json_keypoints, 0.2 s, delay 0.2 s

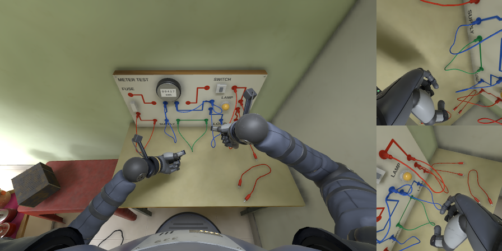R 448 -114 252, 49 60 -63, 16 -77 -62, 16, tips 17 25 106, 17 69 107, 6 44 75, -10 40 66, -22 39 60. L 398 17 158, 40 -90 -17, -22 -27 94, 17, tips 17 -24 107, 17 -69 108, 7 -43 74, -10 -40 66, -22 -39 60. Base. Head 0 52. Camera 126 0 694, 62 0 -78, 0 -100 0
{"right": {"points": [389.5, -186.1, 327.3, 444.9, -99.5, 262.7, 450.7, -127.6, 240.3], "thumb": [16.7, 25.1, 106.0], "index": [17.2, 69.3, 107.4], "middle": [6.0, 43.7, 74.6], "ring": [-9.8, 40.3, 66.1], "little": [-21.6, 39.2, 60.0]}, "left": {"points": [349.2, 124.7, 177.9, 393.4, 11.7, 175.0, 401.7, 21.9, 140.5], "thumb": [16.8, -24.4, 106.9], "index": [16.9, -69.3, 107.7], "middle": [6.6, -43.2, 74.4], "ring": [-10.1, -40.1, 66.3], "little": [-21.6, -39.2, 59.7]}, "base": [0.0, 0.0, 0.000], "head": [0.000, 0.901]}

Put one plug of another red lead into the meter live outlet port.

{"right": {"points": [396.7, -187.6, 316.1, 434.8, -96.1, 246.1, 443.4, -123.8, 224.1], "thumb": [17.2, 24.8, 106.2], "middle": [6.0, 43.7, 74.7], "ring": [-9.8, 40.3, 66.0], "little": [-21.4, 39.2, 60.1]}, "left": {"points": [349.2, 124.6, 177.9, 393.5, 11.6, 175.1, 401.7, 21.7, 140.6], "index": [17.2, -69.2, 108.2], "middle": [6.6, -43.2, 74.5], "ring": [-10.2, -39.8, 66.8], "little": [-21.3, -39.2, 59.8]}, "base": [0.1, 0.0, 0.000], "head": [-0.001, 0.901]}
